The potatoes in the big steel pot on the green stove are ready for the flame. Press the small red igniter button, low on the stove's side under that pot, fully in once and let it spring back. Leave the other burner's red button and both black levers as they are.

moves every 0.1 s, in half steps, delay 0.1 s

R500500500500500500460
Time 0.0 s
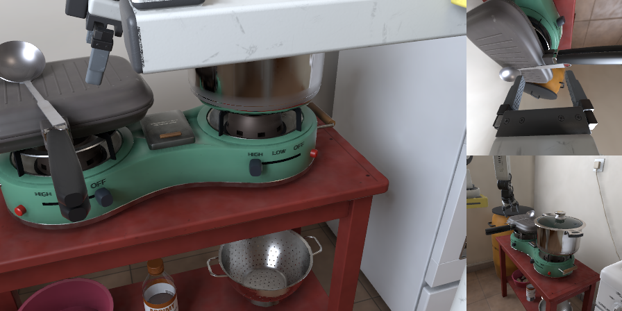C531 R455546383460589522519532407068

R513504498501494497460
R532512497505486494460
R557520498508476490464
R574526498508470487500
R589532499507468485500
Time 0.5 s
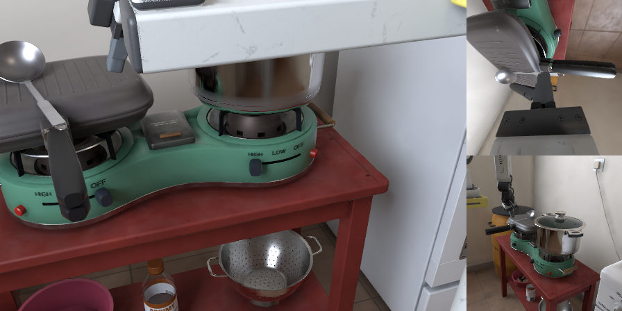C531 R464549383462590521533534412000

R599534503507468485500
R604536507507468488500
R603538509506472491500
R603538512505478494500
R604538514505484497500
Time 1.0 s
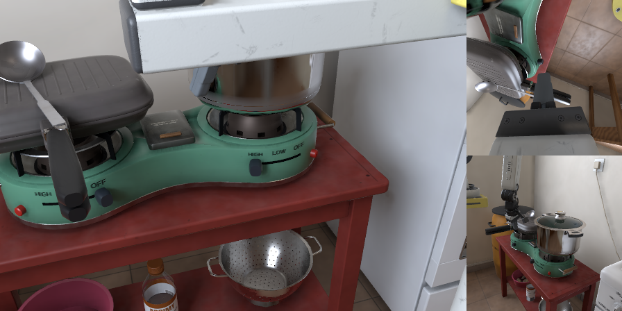C531 R490558384466593517558534426000

R602538518506490498500
R598538520508494502500
R595538525512496504500
R594540528515498504500
R592542532519500504500
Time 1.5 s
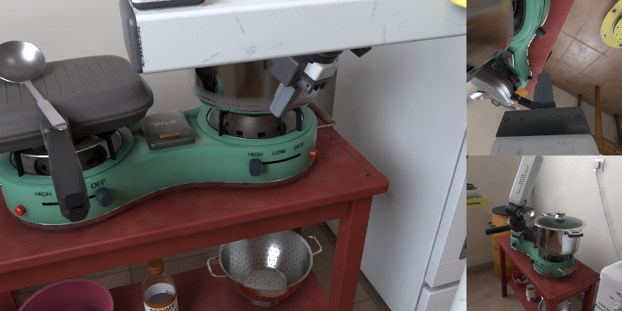C531 R515568390464591521563541434000

R593546533526500502500
R591550537532496500500
R583552540534492496500
R569552540534490493500
R555552538533486492500
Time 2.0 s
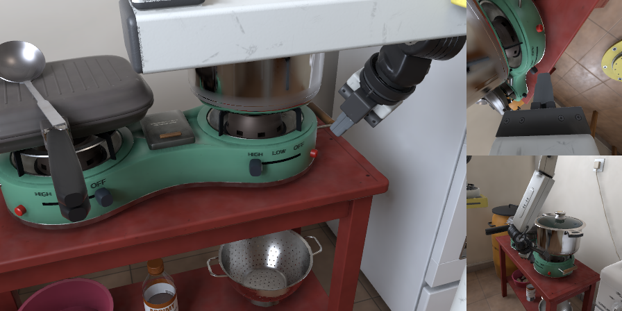C531 R538581400462582542565556449000

R538548534530484491500
R521542531525482490500
R509534523520484491500
R500526517515486494500
R498518511509490496500
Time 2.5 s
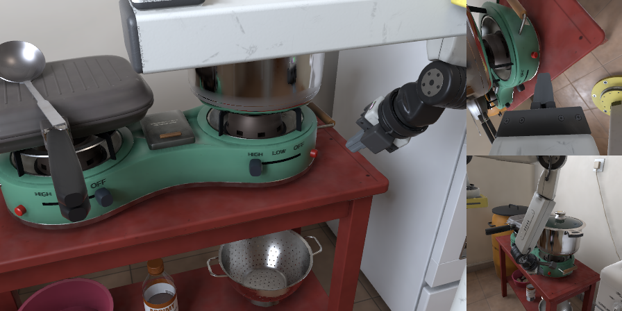C531 R545592407460573555575560474000

R497510507505494497500
R497504502
R498502501
hold
hold
R490516514
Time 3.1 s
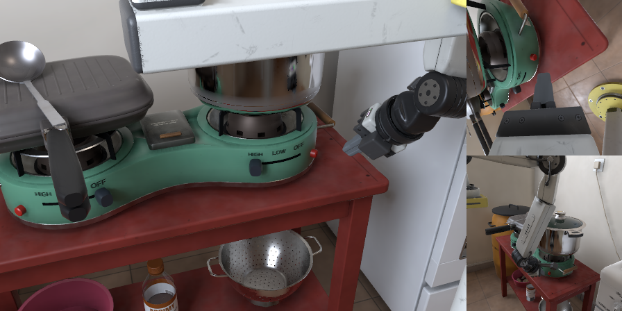C531 R544594409459572556577560479000

R480532528
R475538534
R475534534
R479524529
R480516524
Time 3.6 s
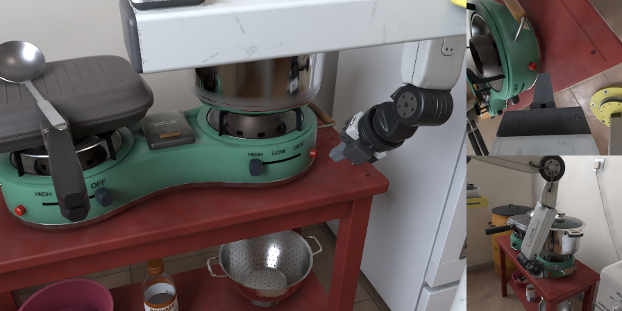C531 R540601415459572556577560479000

R480508521
R477504516501498502500
R480500514
R485500513
hold
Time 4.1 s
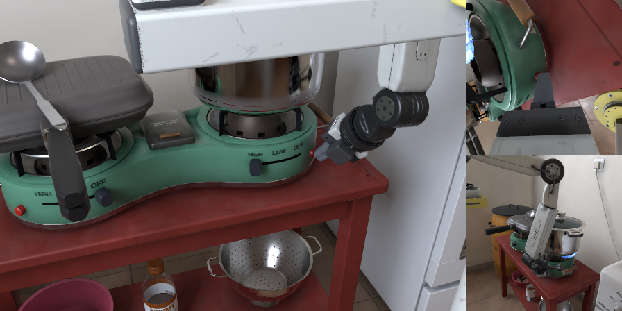C531 R535603420459572556577560479000

hold
R491500511
hold
hold
R506500498
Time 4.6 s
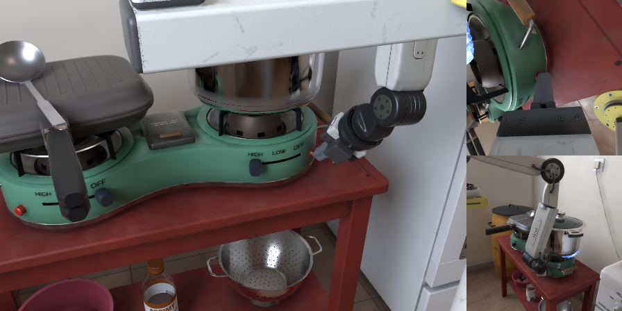C531 R535603420459573556577560478000

R521496485503498501540
R535484466503500501540
R540470453500500500540
R540454448500500500540
R537444448500500500526
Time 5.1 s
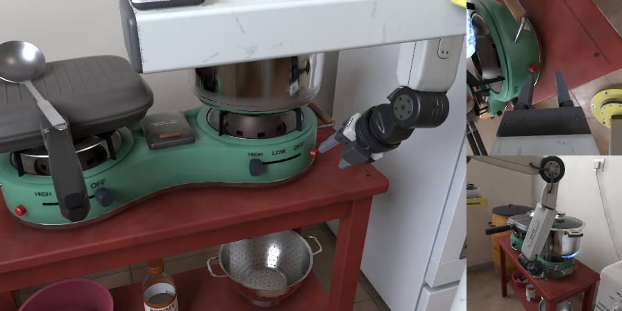C531 R541600414459572556577560479041

R535436449
R533434456
R527442465
R518456473
R510476486
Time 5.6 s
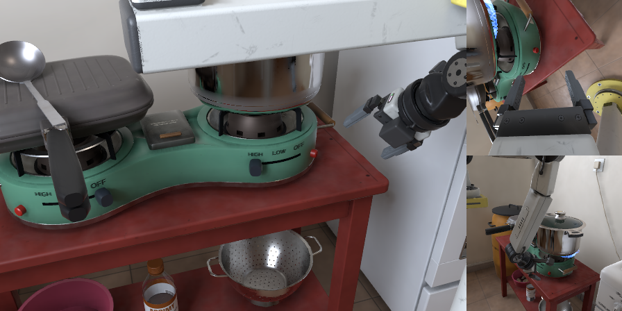C531 R550584402459572556577560479067

R502492496
hold
hold
hold
hold
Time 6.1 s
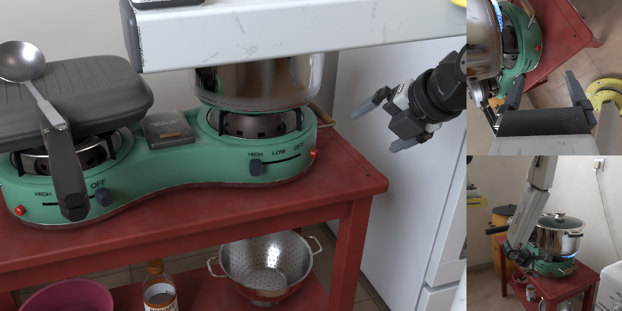C531 R551581400459572556577560479067

hold
hold
hold
hold
hold
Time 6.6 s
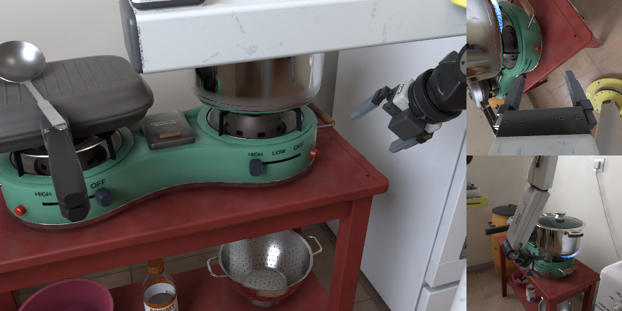C531 R551581400459572556577560479067

done
